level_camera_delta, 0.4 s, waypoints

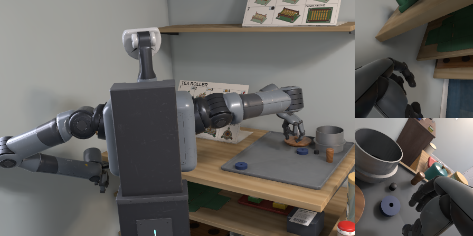R 470 645 1750, -1 100 -1, 73 0 -68, 35, tips 16 21 123, 26 72 124, 6 73 124, -13 40 66. L -376 807 1675, 0 100 0, 10 0 -100, 16, tips 18 -24 107, 26 -69 109, 6 -44 75, -13 -40 67. Base. Camera 1530, -2 29 96, 100 7 0

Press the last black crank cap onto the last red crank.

R593532476500534499501t500500500i500500500r500500500 L500500500500500500499t500500500i500501500m500500499r500500500 B500500500
